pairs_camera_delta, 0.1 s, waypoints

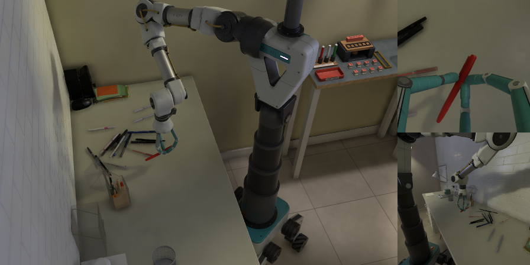R -144 78 1965, 0 69 73, 49 63 -60, 7, tips 0 -15 199, 7 5 198, -3 5 199. Base. Camera 1554, 0 -69 -72

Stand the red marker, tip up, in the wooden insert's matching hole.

position x=-4 y=-1 z=-4 rotation rx=+0.3 ry=-3.3 rz=-1.0 grip=-7 thumb thumb_x=+0 thumb_y=+7 thumb_z=-2 index index_x=-5 index_y=-3 index_z=-2 middle middle_x=+6 middle_y=-7 middle_z=-3 | base forward=+0 left=+0 turn_left=+0.0
